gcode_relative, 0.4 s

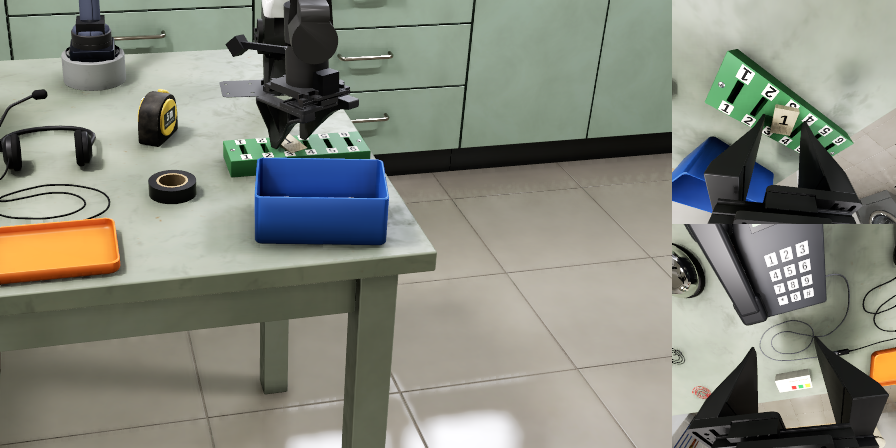R 399 -294 118, -5 -3 -100, 0 100 -3, 75. L 336 273 39, 6 4 -100, -51 86 0, 48. Camera 1652 83 638, -86 17 -48, 18 98 4

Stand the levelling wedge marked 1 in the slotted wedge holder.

T2 G91 G1 X-3.4 Y-2.0 Z8.3 A6.2 B-10.7 C-0.5 S47.9
